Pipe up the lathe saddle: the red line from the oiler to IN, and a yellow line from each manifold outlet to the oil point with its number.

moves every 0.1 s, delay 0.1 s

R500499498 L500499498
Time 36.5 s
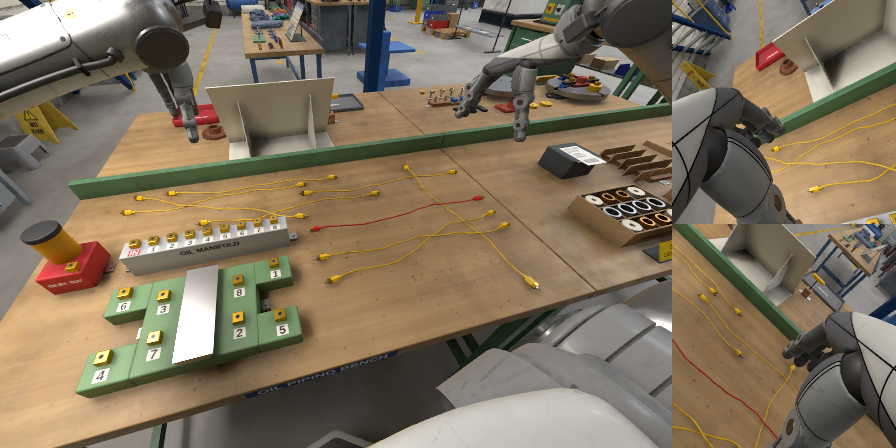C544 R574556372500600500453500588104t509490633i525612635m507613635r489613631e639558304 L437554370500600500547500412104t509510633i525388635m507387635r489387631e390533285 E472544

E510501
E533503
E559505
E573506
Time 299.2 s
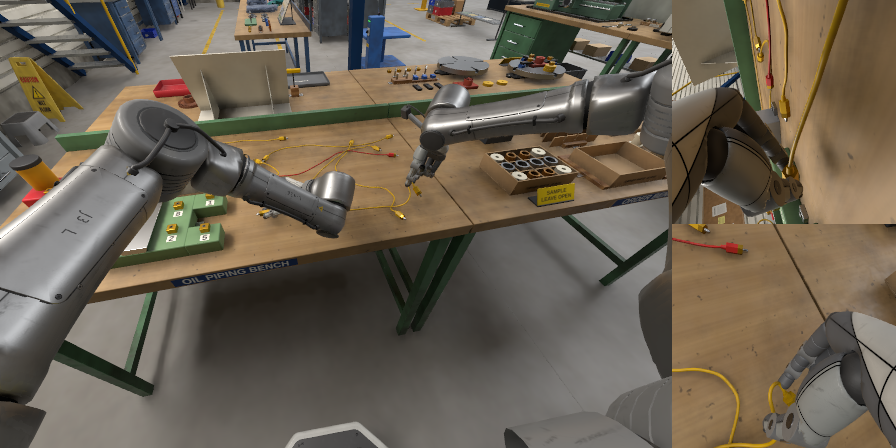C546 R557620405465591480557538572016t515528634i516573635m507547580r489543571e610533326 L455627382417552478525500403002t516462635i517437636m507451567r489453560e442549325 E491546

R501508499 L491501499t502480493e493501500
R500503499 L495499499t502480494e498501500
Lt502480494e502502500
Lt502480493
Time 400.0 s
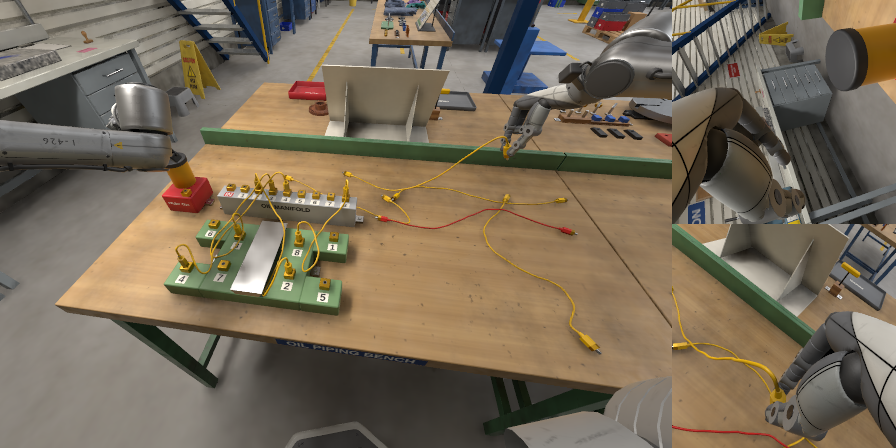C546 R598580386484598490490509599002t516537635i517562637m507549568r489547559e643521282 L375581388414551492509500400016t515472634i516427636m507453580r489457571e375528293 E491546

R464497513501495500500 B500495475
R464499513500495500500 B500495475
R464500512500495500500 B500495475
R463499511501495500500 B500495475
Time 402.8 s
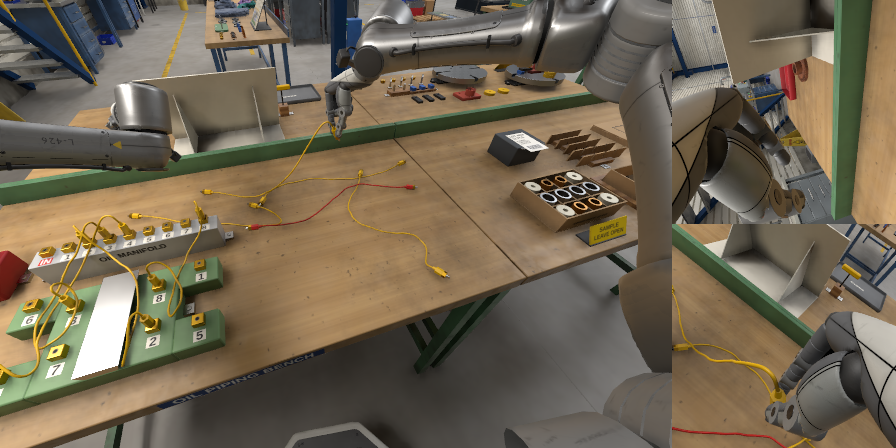C546 R502580404490598485447508584002t516537635i517562637m507549568r489547559e589519333 L376581388415551492509500400016t515472634i516427636m507453580r489457571e376528293 E491546

R485498498500498500500 B500498490
R487499498 B500498491
R490499498500499500500 B500499492
R491499498500498500500 B500499494
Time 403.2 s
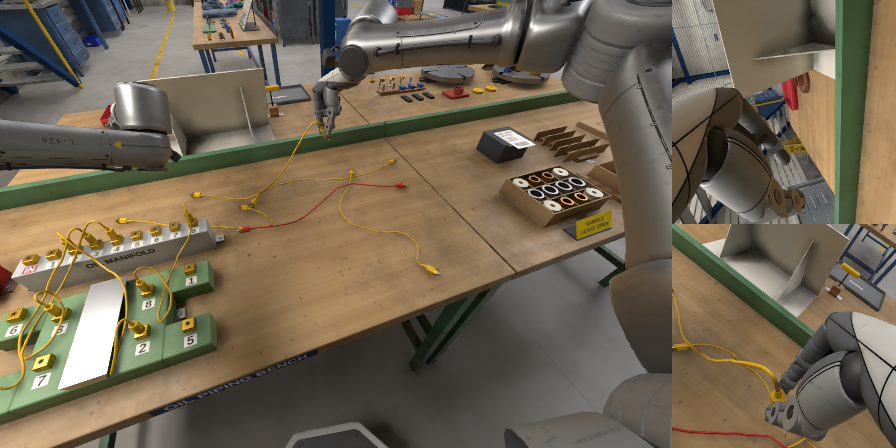C546 R495580404491598484445508583002t516537635i517562637m507549568r489547559e584519335 L376581388414551492509500400016t515472634i516427636m507453580r489457571e376528293 E491546

R492499498 B500499495
R494499498 B500499496
R497499498e493500502 B500499497
R499499498e495500501
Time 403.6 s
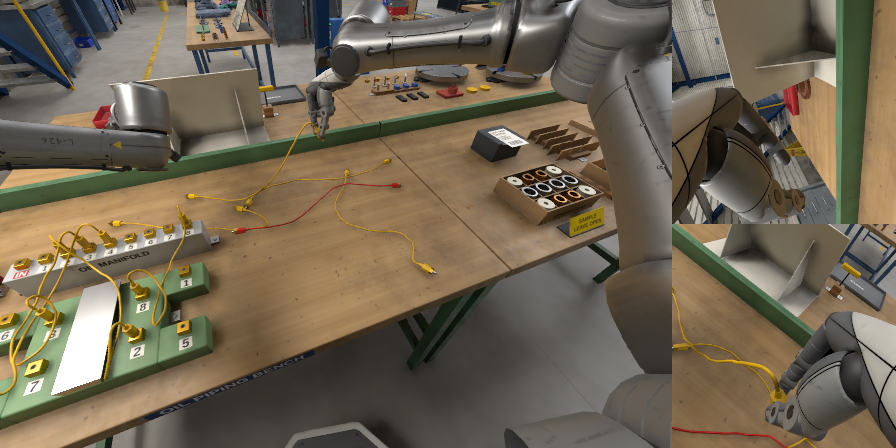C546 R492580404491598484444508582002t516537635i517562637m507549568r489547559e582520336 L376581388415551492509500400016t515472634i516427636m507453580r489457571e376528293 E491546

Re496502502
R500499499500499500500
R500499499
hold
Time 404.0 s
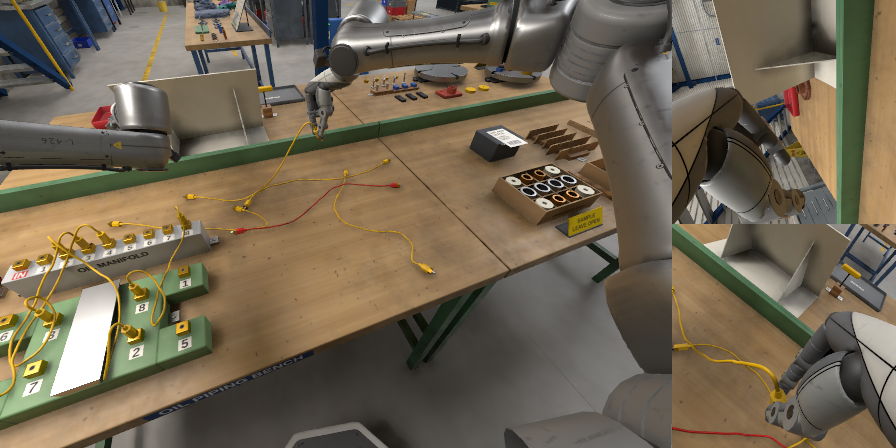C546 R491580404491598484443508582002t516537635i517562637m507549568r489547559e581519336 L376581388415551492509500400016t515472634i516427636m507453580r489457571e377528293 E491546

hold
R503498499499500502500 L504502499
R505496500498499504500 L509506500
R510493501497498507500 L516514501
R515490502496497510500 L522522501
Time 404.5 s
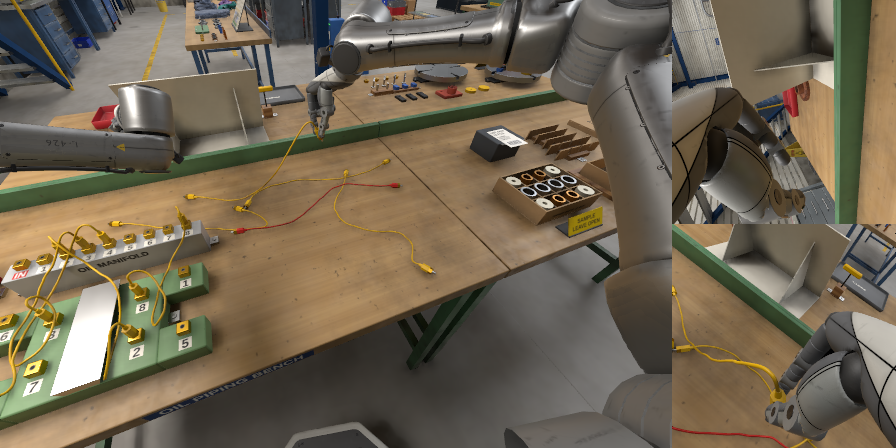C546 R492579404489598482442508581002t516537635i517562637m507549568r489547559e583520336 L377583388415551492509500400016t515472634i516427636m507453580r489457571e377529295 E491546

R518489503494496512500t503521492i504478491r500500501 L528527502500501500500
R518489503493495514500t503519493i504479492 L531529503e519517521
R517493503493496514500t503521492i504478491 L532532503
R515500502494496512500t504525491i505474489 L533534502
